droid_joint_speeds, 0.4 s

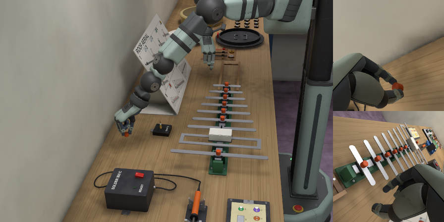R joints 84 9 88 103 52 -1 -103, 333 126 921, 0 0 -100, -26 97 0, 14, tips 12 21 105, 13 58 106, 6 37 62, -9 34 55. L joints 106 36 -4 62 0 -3 -8, 582 541 853, 0 0 -100, -86 -50 0, 4, tips 13 -26 105, 14 -49 106, 6 -37 53, -8 -35 48. Torso joints 767. Base. Camera 195 1688 1638, 18 -84 -51, -98 -18 -5

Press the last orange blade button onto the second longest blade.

[0.00, 0.00, 0.00, 0.00, 0.00, 0.00, 0.00, 0.83, 0.000, 0.000, 0.000, 0.000, 0.000, 0.000, 0.000, 0.000, 0.000, 0.000, 0.000, 0.000, 0.96, 0.14, -0.53, 0.98, -0.18, 0.21, -0.51, 1.00, 0.000, 0.000, 0.000, 0.000, 0.000, 0.000, 0.000, -0.003, -0.001, 0.000, 0.000, 0.000, 0.000, 0.000, 0.000, 0.000]
